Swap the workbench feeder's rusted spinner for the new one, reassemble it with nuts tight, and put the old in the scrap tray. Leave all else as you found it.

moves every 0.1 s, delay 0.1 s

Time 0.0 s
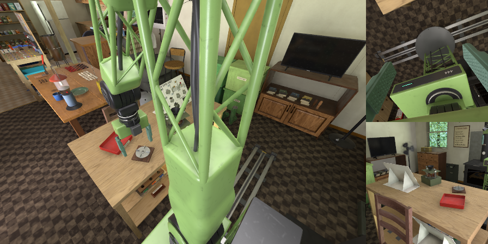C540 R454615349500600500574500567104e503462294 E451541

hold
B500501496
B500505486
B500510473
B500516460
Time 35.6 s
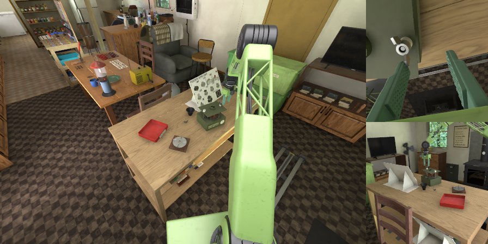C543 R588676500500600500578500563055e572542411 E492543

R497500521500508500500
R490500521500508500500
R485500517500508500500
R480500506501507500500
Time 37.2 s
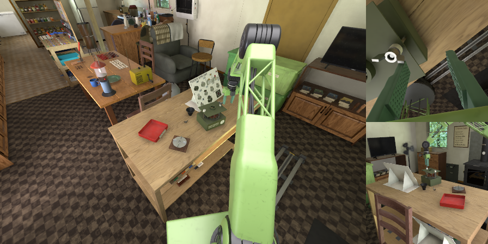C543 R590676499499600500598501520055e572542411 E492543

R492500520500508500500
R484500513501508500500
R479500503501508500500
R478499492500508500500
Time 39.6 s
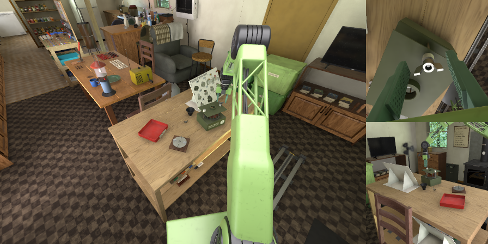C543 R577676499500600500596500471054e564539410 E492543

hold
R500500500
hold
hold
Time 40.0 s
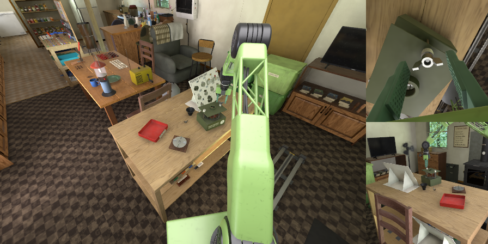C543 R577676498500600500596500471054e564539410 E492543

R500501500500503500500
R501502500500506500476
hold
hold
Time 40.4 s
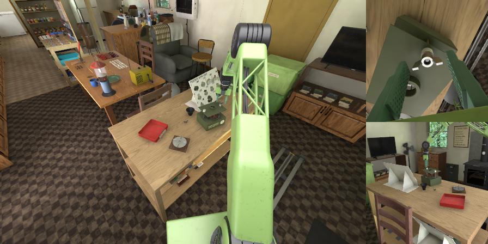C543 R577676498500600500594500466050e565539410 E492543

hold
hold
hold
R500499499500497500500
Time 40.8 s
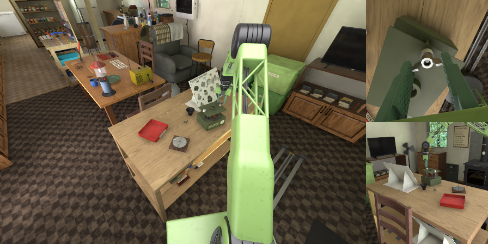C543 R577676498500600500594500466040e565539410 E492543

R500499499500483500500
R500499499500467500500
R500499499500460500500
R500499499500459500500
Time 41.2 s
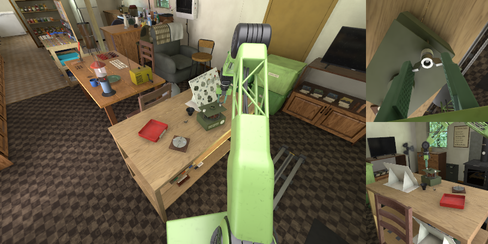C543 R577676498500600500600500499040e565539410 E492543

R500499499500459500500
R500499499500459500500
R500499499500459500500
R500499500500459500500
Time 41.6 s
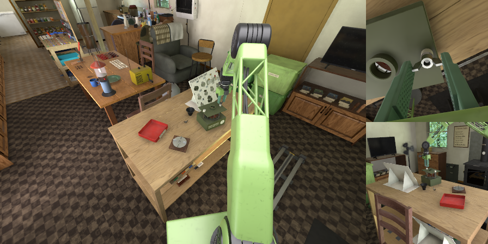C543 R577676498500600500582500557040e564539410 E492543

R501499500500459500500
R501499500500460500500
R500497500500469500500
R500494500500485499500
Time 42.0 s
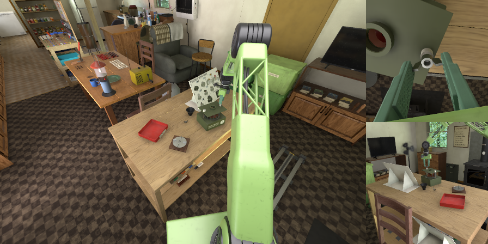C543 R577676498499600500535500594040e565539410 E492543

R500492500
R500492500
R500495500
hold
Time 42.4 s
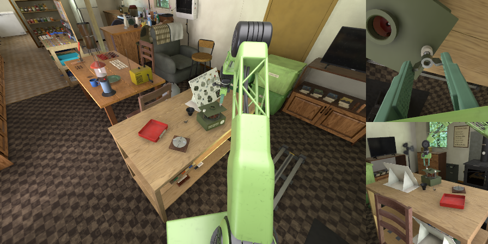C543 R577673498500600500527500596040e564537409 E492543

R500499500
hold
hold
R499496495500503500500
R498494487500506500500
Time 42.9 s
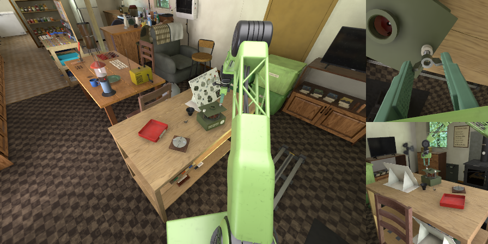C543 R577672497500600500529500596040e564536408 E492543

R495495474500511500500
R492500463500517501500
R489501456500523501500
R486501453499528500500
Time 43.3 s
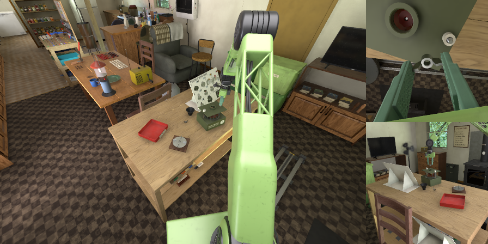C543 R573671483500600501552499585040e563526401 E492543

R482503454499531500500
R480504455499533500500
R477507457499533500500
R475512462499531500500
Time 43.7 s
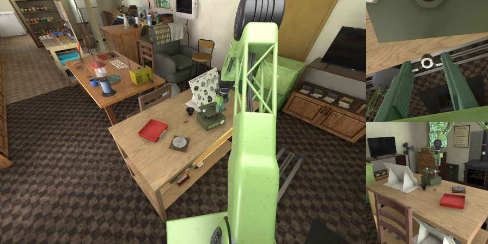C543 R565673463500600501587499550040e557517394 E492543

R476525470499525500500
R479535477500520501500
R480541480500517501500
R481541481500515500500
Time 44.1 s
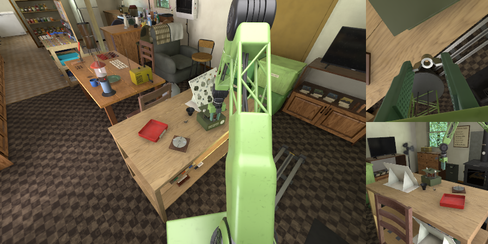C543 R555687451500600500598500519040e552521398 E492543

R482541482500513500500
R482543483500511500500
R484543486500509500500
R485541489500507500500
